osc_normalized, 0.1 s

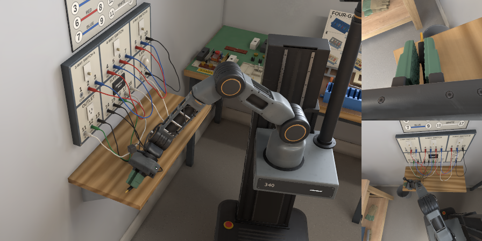R 302 -540 52, 74 -40 -54, -48 -88 -1, 11. Base. Camera 1388 -237 1213, -78 -10 -62, -15 99 3

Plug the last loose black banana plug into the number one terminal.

[0.002, 0.038, 0.130, -0.015, 0.045, -0.083, 1.00, 0.000, 0.000, 0.000]
